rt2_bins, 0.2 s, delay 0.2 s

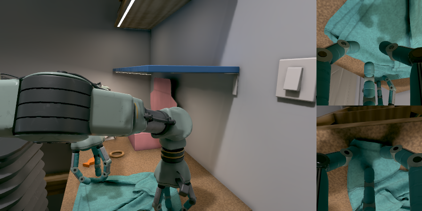R 611 -181 16, 0 0 -100, -86 50 0, 36, tips 0 -26 147, 23 13 147, -22 13 147. L 412 -74 82, 17 -12 -98, 14 98 -10, 35, tips 0 26 146, 22 -13 147, -22 -13 147. Base. Camera 465 -637 385, 23 96 -17, 97 -23 1

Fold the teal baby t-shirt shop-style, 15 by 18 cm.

0 128 128 128 128 128 128 186 128 128 128 128 128 128 128 128 128 144 139 128 124 129 146 183 128 128 128 128 128 128 128 128 128 128 128 128
